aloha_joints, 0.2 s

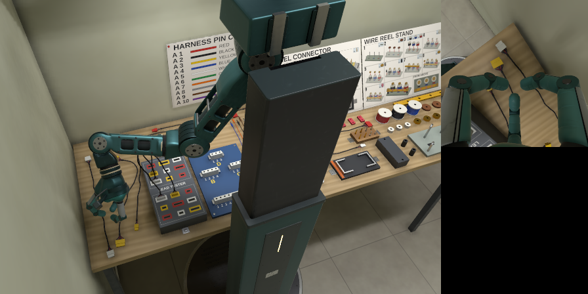R joints -73 23 76 45 -110 55, 104 450 884, -15 29 -94, 92 39 -2, 22, tips 0 -19 136, 17 10 136, -16 10 136. Torso joints 762. Base. Camera -611 385 1924, 61 -26 -75, -37 -93 2
[-1.279, 0.396, 1.329, 0.786, -1.914, 0.959, 0.15, 0.000, -0.019, 0.136, 0.017, 0.010, 0.136, -0.016, 0.010, 0.136, 0.762, 0.000, 0.000, 0.000]

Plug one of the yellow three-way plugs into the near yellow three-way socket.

[-1.202, 0.410, 1.204, 0.905, -1.908, 1.076, 0.15, 0.000, -0.019, 0.136, 0.017, 0.010, 0.136, -0.017, 0.010, 0.136, 0.762, 0.000, 0.000, 0.000]
